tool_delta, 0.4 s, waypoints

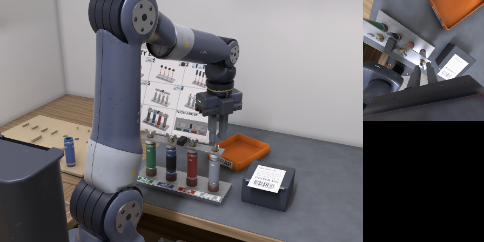R 98 474 974, 0 100 0, 90 0 44, 18. Camera 652, 0 41 91, 100 -1 0

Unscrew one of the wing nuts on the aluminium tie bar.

R500519498500500500500
